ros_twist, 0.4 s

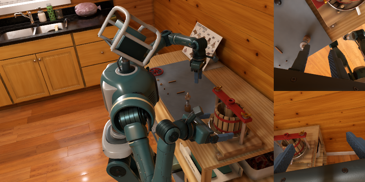R 353 -330 438, 87 39 -31, 41 -91 0, 110. L 398 202 302, 0 0 -100, -53 -85 0, 40. Base. Camera 131 -982 1047, -6 83 -55, 99 0 -10

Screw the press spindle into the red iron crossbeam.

right_twist: {linear: {x: 0.000, y: 0.000, z: 0.000}, angular: {x: 0.00, y: 0.00, z: 0.00}}
right_gripper: {position: 0.110}
left_twist: {linear: {x: -0.031, y: 0.071, z: -0.097}, angular: {x: 0.00, y: 0.00, z: 1.41}}
left_gripper: {position: 0.054}
cmd_vel: {linear: {x: 0.000, y: 0.000}, angular: {z: 0.000}}
